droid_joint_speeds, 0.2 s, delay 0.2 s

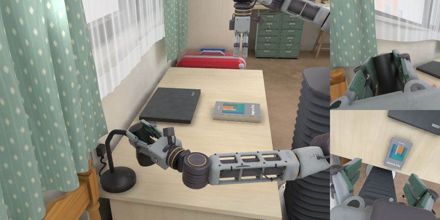R joints 111 17 -89 89 -70 98 -106, 505 46 322, 0 0 -100, 0 -100 0, 112. L joints 38 42 -8 52 133 -52 -74, 795 519 193, 84 -53 10, -54 -79 28, 47. Torso joints 231. Camera 506 1311 682, 22 -87 -44, -97 -23 -4

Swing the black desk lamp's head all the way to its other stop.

[0.00, 0.00, 0.00, 0.00, 0.00, 0.00, 0.00, 0.00, 0.32, 0.23, -0.49, -0.02, -0.31, -0.04, 0.97, 0.80, 0.000]
